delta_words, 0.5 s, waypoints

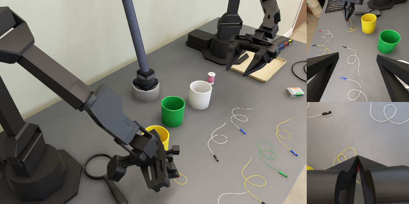R 60 567 418, 54 84 10, 14 3 -99, 0. L 254 433 693, -55 60 -58, -63 16 76, 57. Camera 1422, 1 63 78, 100 -1 0

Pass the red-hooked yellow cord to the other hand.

R right 14 up 114 away 19 tipaway 1 ccw 7 tipright 5 close 1 L left 36 up 32 near 33 ccw 5 tipleft 4 close 6
